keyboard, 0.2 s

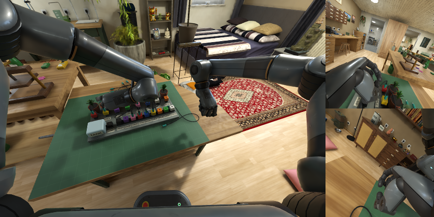R 217 429 361, 1 100 -2, 34 -2 -94, 4, tips 18 31 107, 25 60 108, 6 43 74, -13 40 66. L -256 336 369, -62 55 56, 72 13 68, 0, tips 12 -43 106, 24 -51 107, 6 -44 68, -13 -42 60. Base. Head -1 47. Camera 527, 0 74 68, 100 0 0

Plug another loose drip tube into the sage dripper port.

R> a15 f18 w13 e5 z3 L> thumb -1 -2 -1 index 0 2 -1 middle 0 -1 -2 ring 0 0 -1
